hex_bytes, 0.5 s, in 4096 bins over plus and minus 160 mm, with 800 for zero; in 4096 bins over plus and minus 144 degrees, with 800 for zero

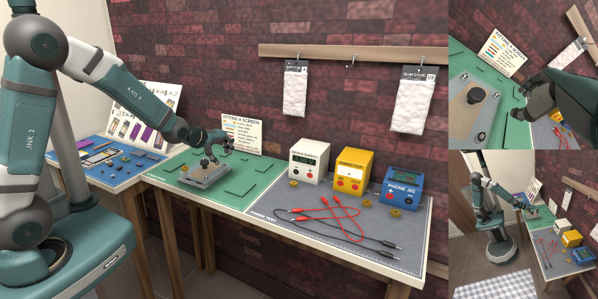R -26 428 872, 26 93 26, 67 -37 64, 39, tips 15 20 124, 23 74 125, 7 74 125. Base. Camera 533, -2 42 91, 100 4 0

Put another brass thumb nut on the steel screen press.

303AFA95380F7F78A697C800800800800800800800800800800800800
